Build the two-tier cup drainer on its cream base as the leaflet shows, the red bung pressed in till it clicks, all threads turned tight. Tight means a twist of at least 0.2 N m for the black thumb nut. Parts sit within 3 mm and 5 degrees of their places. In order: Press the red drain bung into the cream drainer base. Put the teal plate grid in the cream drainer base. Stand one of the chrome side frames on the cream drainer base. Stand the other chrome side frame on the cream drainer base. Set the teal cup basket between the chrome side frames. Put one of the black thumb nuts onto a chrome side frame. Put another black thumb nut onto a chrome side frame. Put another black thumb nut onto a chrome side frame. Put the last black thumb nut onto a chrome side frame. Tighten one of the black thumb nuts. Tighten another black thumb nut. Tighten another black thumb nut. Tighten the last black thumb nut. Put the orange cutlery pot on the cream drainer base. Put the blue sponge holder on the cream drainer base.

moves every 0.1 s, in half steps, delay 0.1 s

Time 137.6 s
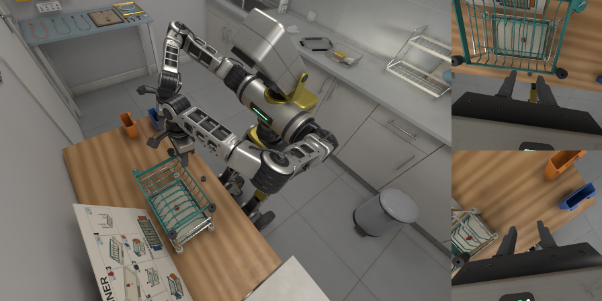C553 R443662400470595499478494597042e455602472 L474649346497600492447506585041e535603311

R577530443504480486500 L563498420489478505500
R577530443504480486500 L564498418489478505500
R575532445503482485500 L567498417491478506500
R570538446503482485500e494500422 L568498416491478506500
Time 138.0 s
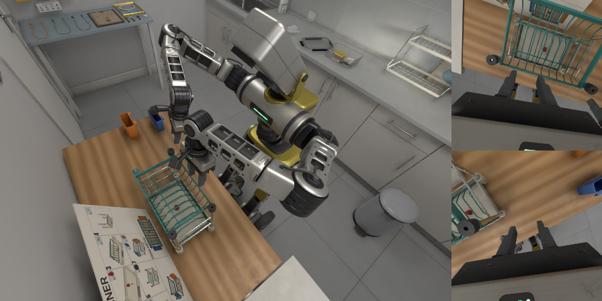C553 R460668387481598499462493592042e452599456 L488649328494599484433508574041e551602298

R565548450502482487500e497508421 L567498415491478506500
R559558455501484488500e497520426 L565498416490478508500
R555568460501486488500 L564500418490478508500
R552574462501486491500 L566502419491478506500e587514481
